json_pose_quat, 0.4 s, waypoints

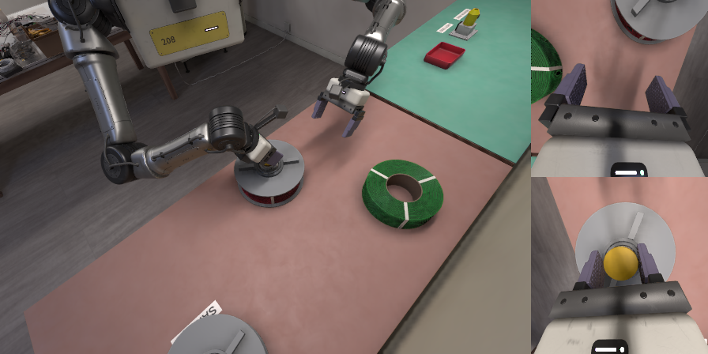R 430 77 120, -13 53 -84, 97 24 0, 51. L 427 267 140, 17 -46 -87, -94 -34 0, 94. Base. Camera 842 -57 632, -55 15 -82, 38 92 -8
{"right": {"position": [0.430, 0.077, 0.120], "rotation": [0.223, -0.590, -0.755, -0.178], "gripper": 0.051}, "left": {"position": [0.427, 0.267, 0.140], "rotation": [0.144, 0.792, -0.556, 0.207], "gripper": 0.094}, "base": [0.000, 0.000, 0.000]}

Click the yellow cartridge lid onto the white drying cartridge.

{"right": {"position": [0.430, 0.077, 0.112], "rotation": [0.225, -0.590, -0.755, -0.177], "gripper": 0.040}}
